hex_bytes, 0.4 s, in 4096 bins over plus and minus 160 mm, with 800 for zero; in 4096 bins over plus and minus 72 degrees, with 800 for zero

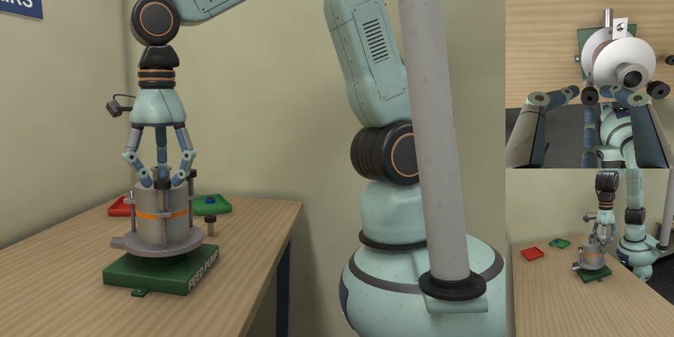R -156 151 656, 0 100 0, 76 0 65, 36, tips 0 -27 147, 22 12 146, -23 13 146. Base. Camera 356, 0 20 98, 100 0 0

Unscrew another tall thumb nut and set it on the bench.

8007FC84B8027FE914D928008858007AE7D57FF8547D6802800800800
